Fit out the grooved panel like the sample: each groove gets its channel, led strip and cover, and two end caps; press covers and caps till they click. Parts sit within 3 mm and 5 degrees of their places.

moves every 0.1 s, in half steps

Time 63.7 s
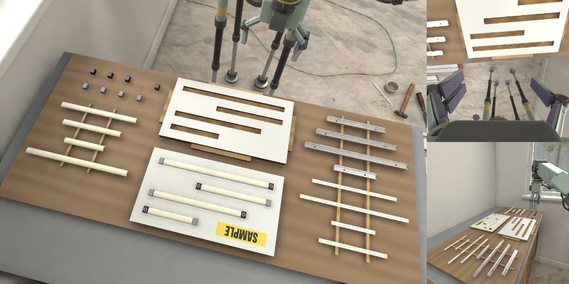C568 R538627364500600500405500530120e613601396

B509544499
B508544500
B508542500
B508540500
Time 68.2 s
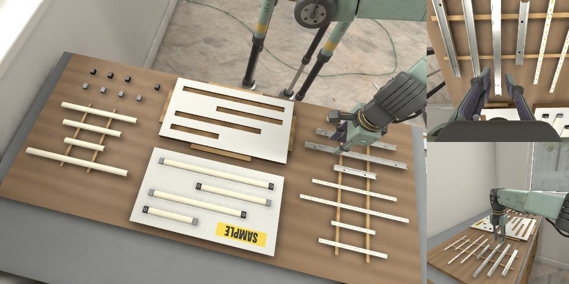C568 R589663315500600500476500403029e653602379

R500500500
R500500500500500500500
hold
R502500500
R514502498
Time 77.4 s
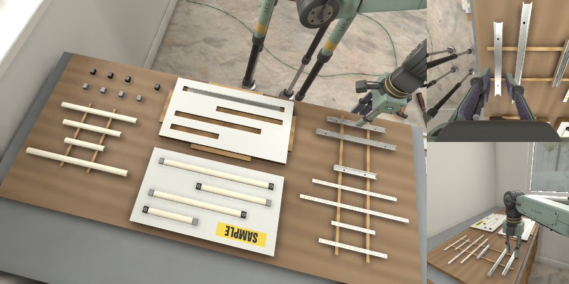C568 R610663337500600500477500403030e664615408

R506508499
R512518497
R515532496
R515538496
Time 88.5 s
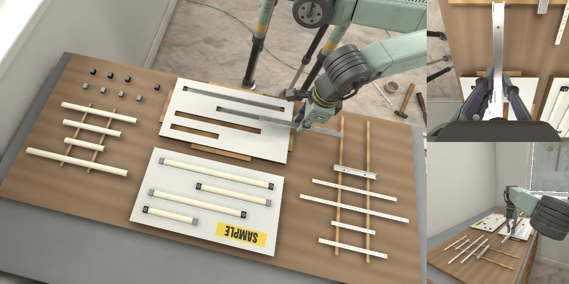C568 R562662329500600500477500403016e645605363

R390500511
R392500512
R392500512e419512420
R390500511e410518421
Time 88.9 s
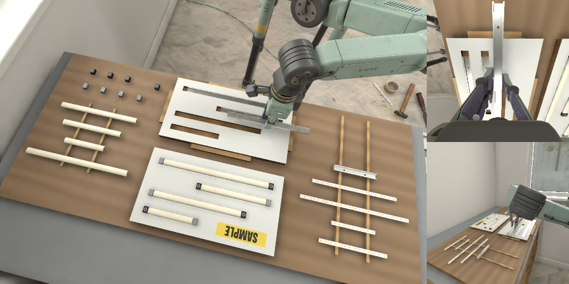C568 R538662332500600500478500403016e627602346

R392500512
R396502512500500502500
R400504511
R413510508
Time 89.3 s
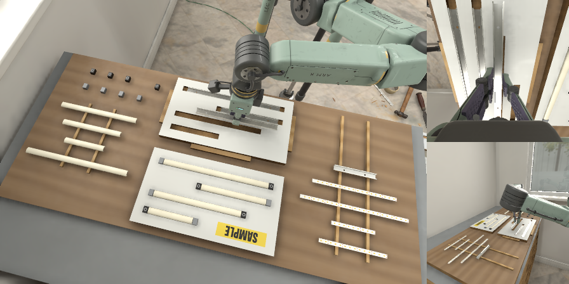C568 R516662335500600501478501403016e607601335

R429516508
R455522505
R480522502
R494516499500500502500
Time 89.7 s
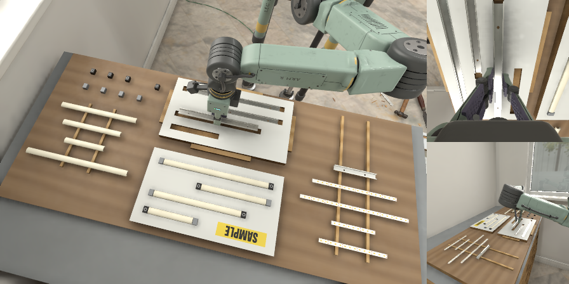C568 R505666336500600501478500403016e596602331

hold
hold
hold
R500506500
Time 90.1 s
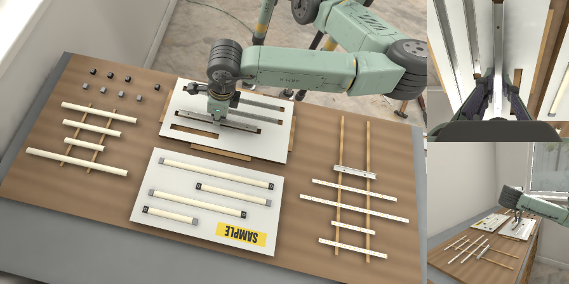C568 R505667336499600500478500403016e596602331

R500512502
R500514502
R500510500
R500508500
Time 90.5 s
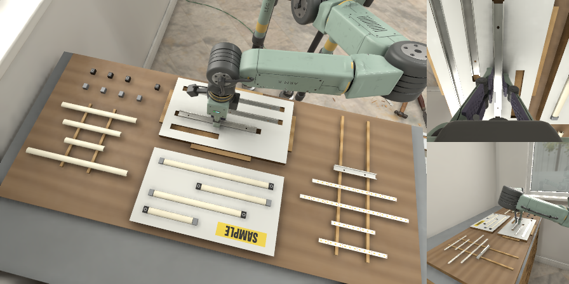C568 R505670336499600500478500403016e596603330

R500506500498500498500
hold
hold
hold
R500500500500500500514
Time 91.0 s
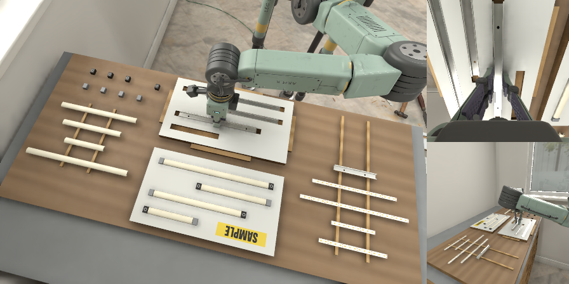C568 R505670336500600500478500403016e595603330

hold
hold
hold
hold
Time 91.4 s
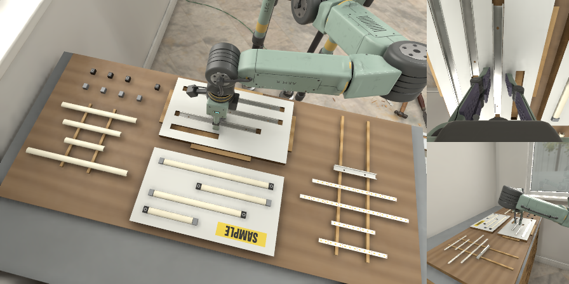C568 R505670336500600500478500403030e595603330

hold
R502492498
R506478499
R525466491
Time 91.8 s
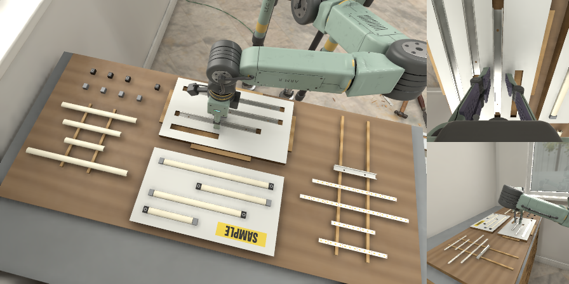C568 R506667336500600500477500403030e596602331

R555462478
R582470467
R601484463
R607496460
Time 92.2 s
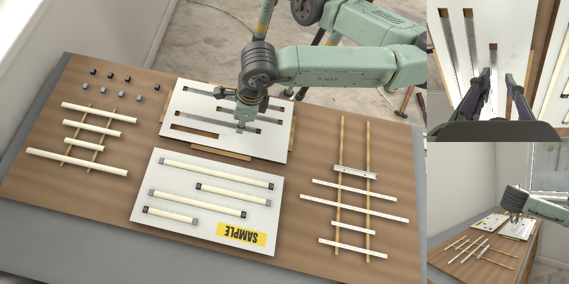C568 R524662329500600499478499403030e612602337

R607500460
R610502458
R612502459
R608502458
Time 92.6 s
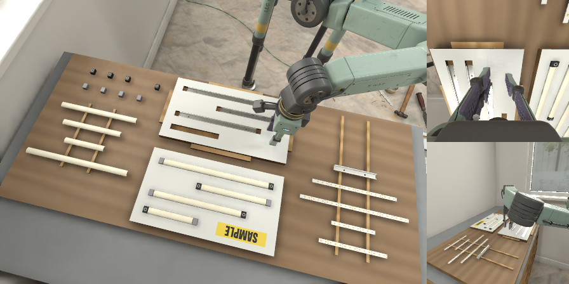C568 R547662320499600500478500403030e631606348

R608502458
R607502460
R612502459
R610502458
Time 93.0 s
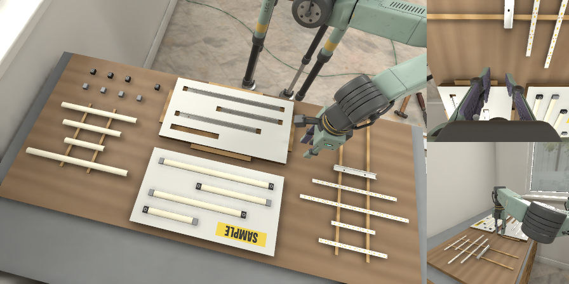C568 R571663311499600500478500403030e645610360

R608502458
R608502458
R601502461
R592502466
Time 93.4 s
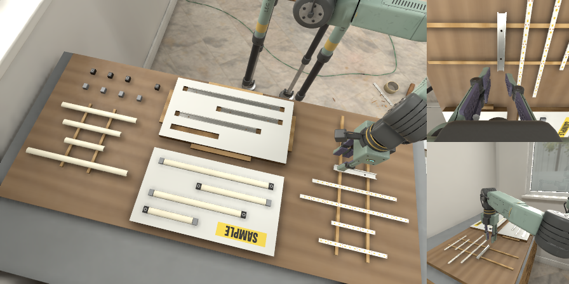C568 R593663302499600500478500403030e652614369

R580502469
R557502476
R536500486
R521500492
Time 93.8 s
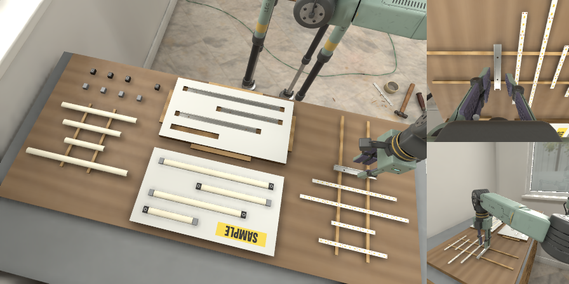C568 R604663298500600500477500403030e654615372

R508500497
hold
hold
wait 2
R498510500
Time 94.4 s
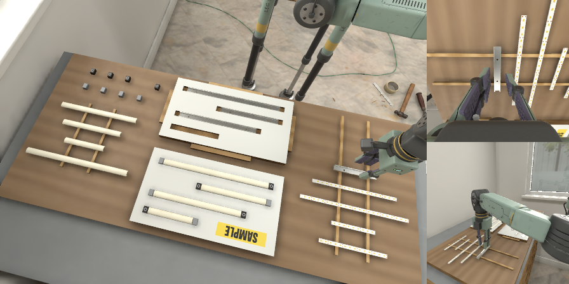C568 R604663298500600500478500403030e654615373

R498522502
R500534502
R500538502
R500532500
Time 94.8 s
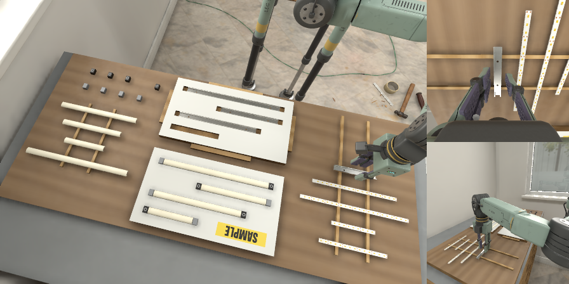C568 R604670298500600500478500403030e655618373

R500520500
R500510500
hold
hold
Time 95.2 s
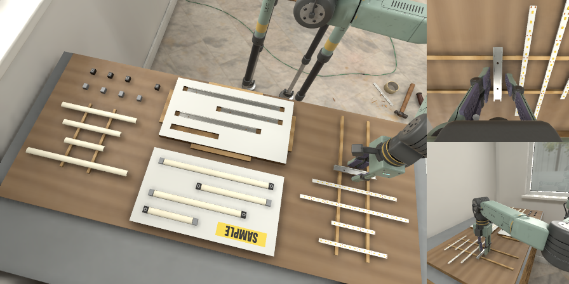C568 R604672298500600500478500403030e655620373

hold
R500500500500500500481
hold
hold
hold
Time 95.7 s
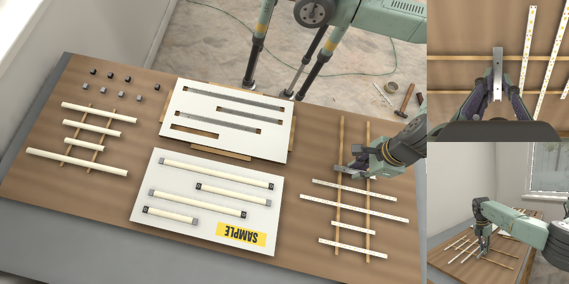C568 R604672298500600500478500403016e655620373

hold
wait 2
R500500500500500500494
R500492500
R498478502
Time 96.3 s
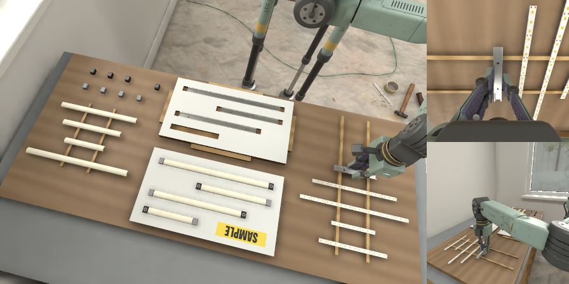C568 R604672298500600500478500403016e655619373

R481462504
R454450511
R427456518
R407474523
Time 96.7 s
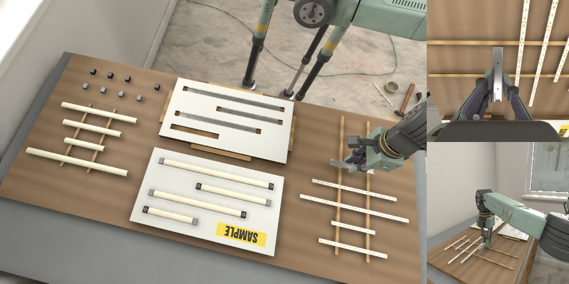C568 R595663301500600499478499403016e652614370

R398488526
R392496528
R392500526
R390500528
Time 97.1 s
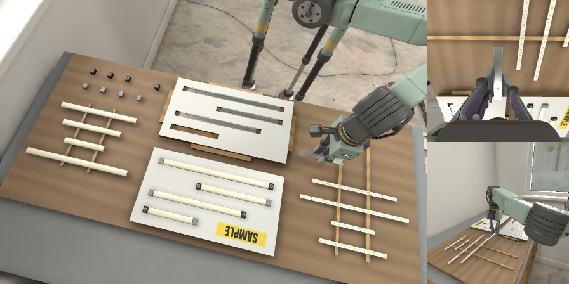C568 R573662306501600500478500403016e645610360

R394500526
R392500528
R392500528
R392500526
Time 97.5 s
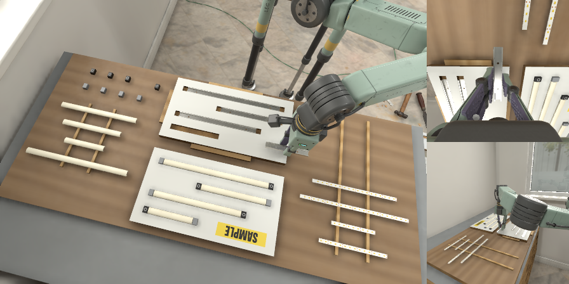C568 R550662312501600500478500403016e633607348

R392500526
R390500528
R394500528
R392500528
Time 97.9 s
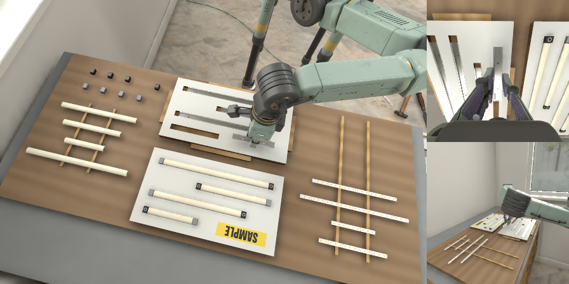C568 R527662318501600500478500403016e615604337

R394500526
R390500526
R394502526
R399504524
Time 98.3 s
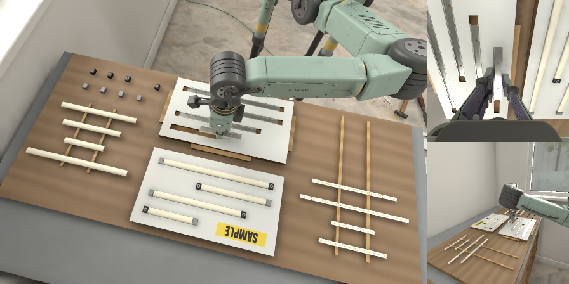C568 R504662324501600500478500403016e594602330

R413510520
R429516518
R454520511
R477522507
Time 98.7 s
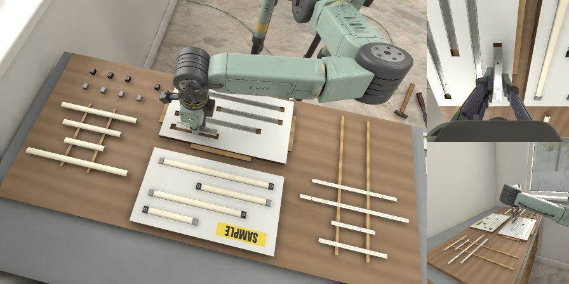C568 R489665328501600500478500403016e579603328

R492518501
hold
hold
hold
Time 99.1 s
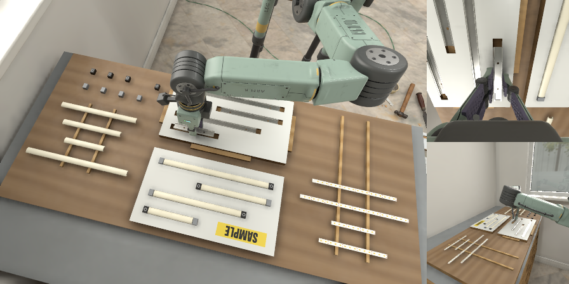C568 R488667328500600500478500403016e578604328

R502506500
R502512500
R500512500
R500510502
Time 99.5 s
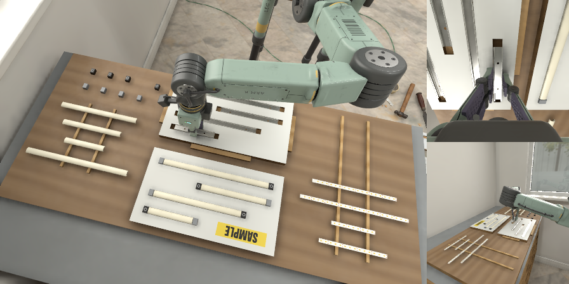C568 R488669328500600500478500403016e578605328

R500508502
R500506500
hold
hold
R500500500
hold
R500500500500500500510
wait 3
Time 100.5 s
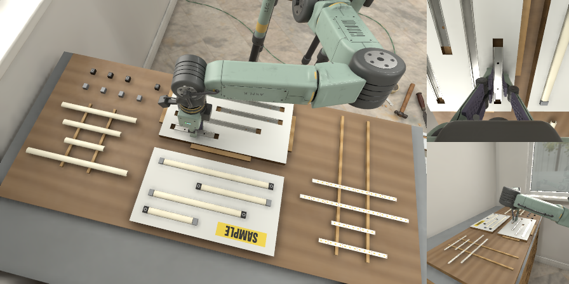C568 R488670328500600500478500403016e578605327

hold
hold
hold
hold
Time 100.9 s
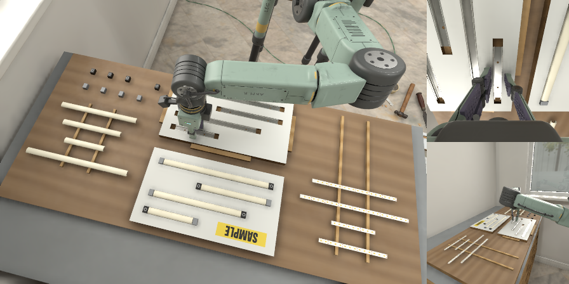C568 R488670328500600500478500403026e578605327

R502498500
R504486498
R511472493
R535464480
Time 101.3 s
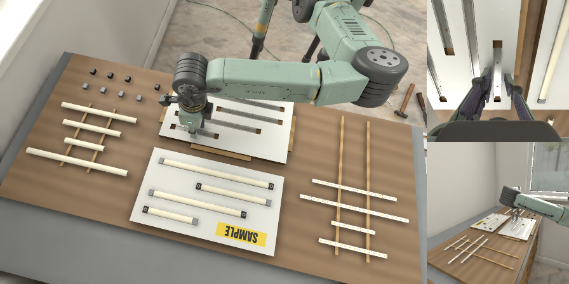C568 R489667328500600500477500403026e579604328

R564462465
R588476454
R599490447
R601500443
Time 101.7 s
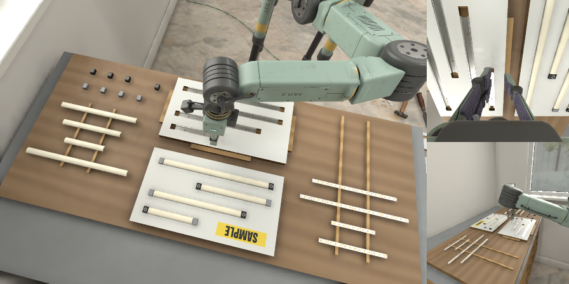C568 R506662319500600500478499403026e596603331

R603502443
R603502443
R601502445
R601502445
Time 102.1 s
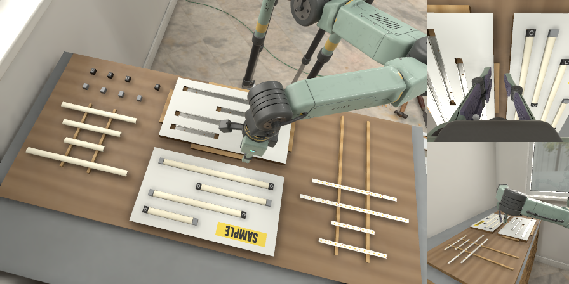C568 R527662306500600500478500403026e613605336

R601502445
R601502443
R603502443
R603502445
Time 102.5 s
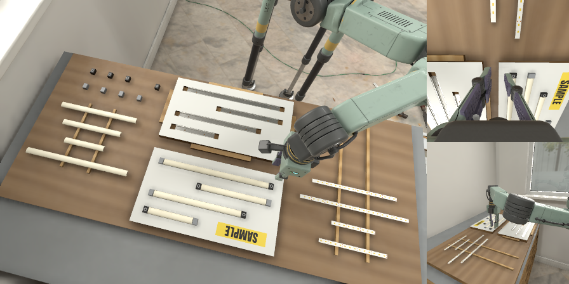C568 R549663294500600500478500403026e626608343

R601502445
R597502447
R592502450
R577502457
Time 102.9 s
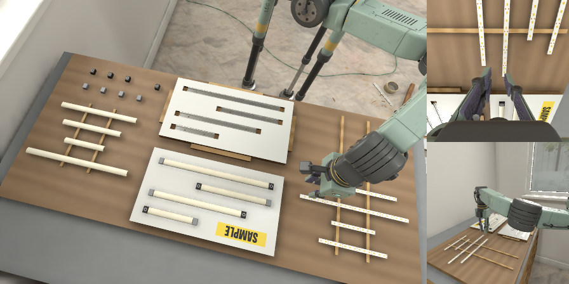C568 R570663283500600500477500403026e633610348

R564502465
R543500477
R528500485
R513500491
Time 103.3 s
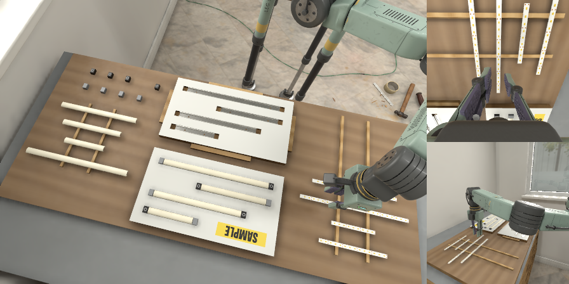C568 R580663277500600500478500403026e635611349

hold
hold
hold
hold
R512504497
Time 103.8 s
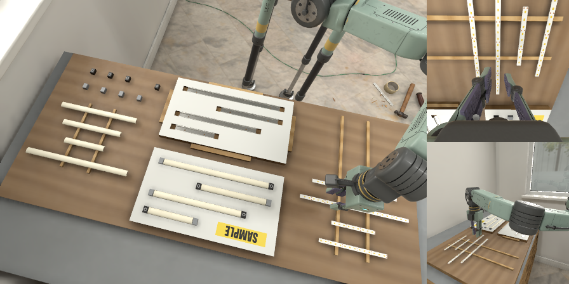C568 R581663277500600500478500403026e635611349

R529510493
R554518488
R568524484
R564532485
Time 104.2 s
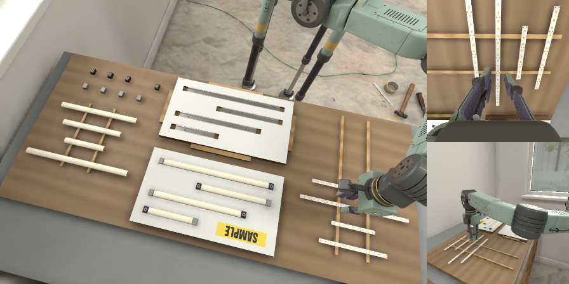C568 R591667275500600500478500403026e638614351

R552536488
R531532494
R514522498
R504510498
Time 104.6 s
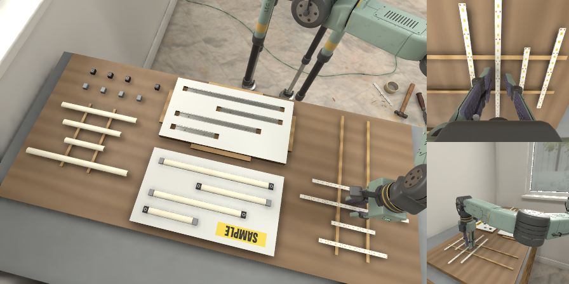C568 R598673273500600500478500403026e641617353

hold
hold
R500500500
R500500500500500500481
hold
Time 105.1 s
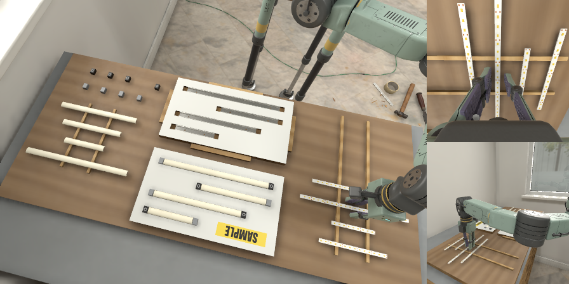C568 R598674273500600500478500403024e641617353

hold
hold
hold
hold
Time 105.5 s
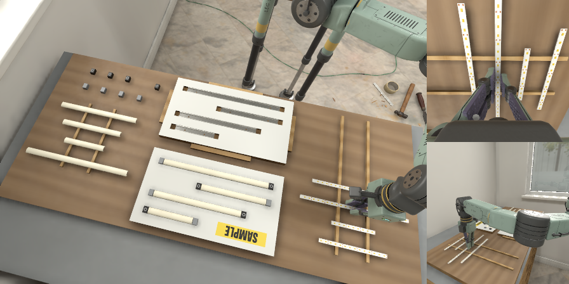C568 R598674273500600500478500403009e641617353

hold
R500500500500500500497
R500498500500500500497
R500486502500500500497
R496472504500500500497
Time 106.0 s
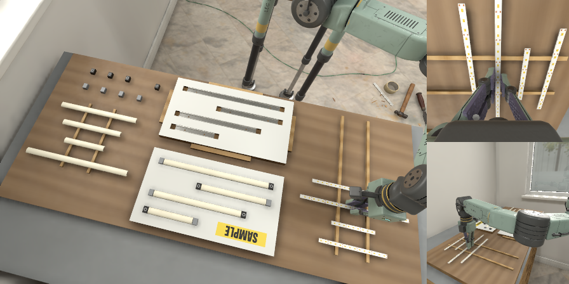C568 R598673273500600500478500403009e641617353

R482454518500500500497
R463446538
R445456558
R432474569e507484513
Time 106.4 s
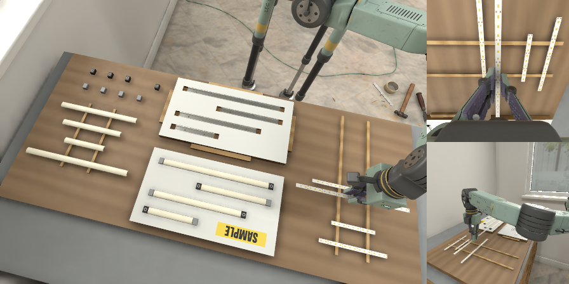C568 R591663281500600499478499403009e641611355

R427490574e507494511
R425498578
R422500580
R422500580
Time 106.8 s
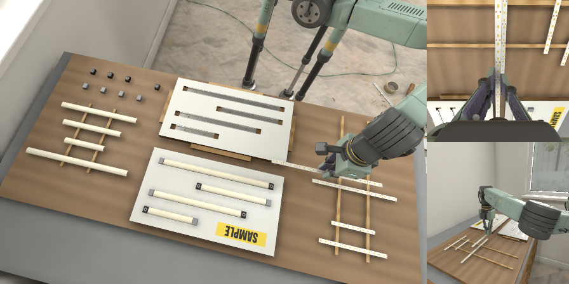C568 R576662297500600499478499403009e642609357

R420502579
R423502578
R422500580
R422500580
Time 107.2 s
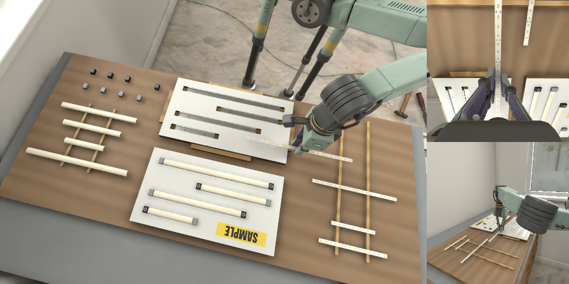C568 R559662314501600499478499403009e639606355

R423500578
R423500578
R423500578
R422500580
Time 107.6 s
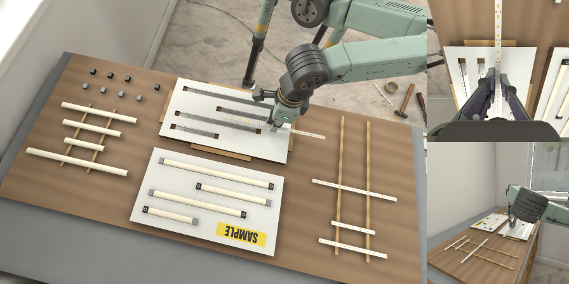C568 R543662331501600499478499403009e631601349

R425500578e441508451
R425500578e434514446
R425504574
R429508570e423502455
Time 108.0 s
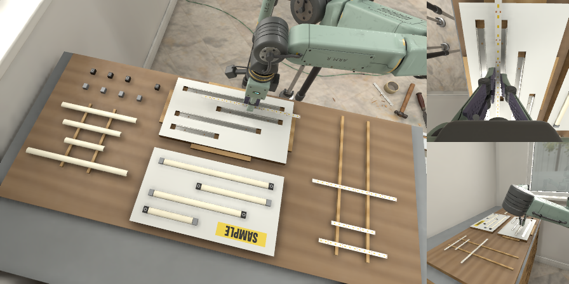C568 R527662347500600499478499403009e617601340

R443514558e431524456
R459522542e445524468
R477524524
R491518509
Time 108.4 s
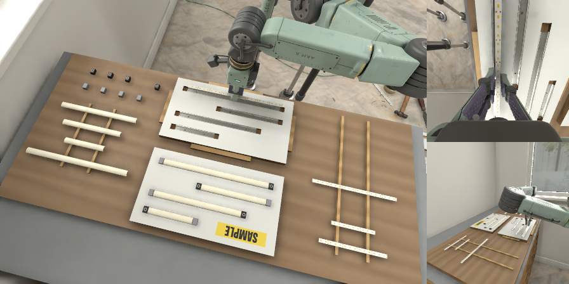C568 R518666356500600500478500403009e605604333

R498512504
hold
hold
hold
R500506498
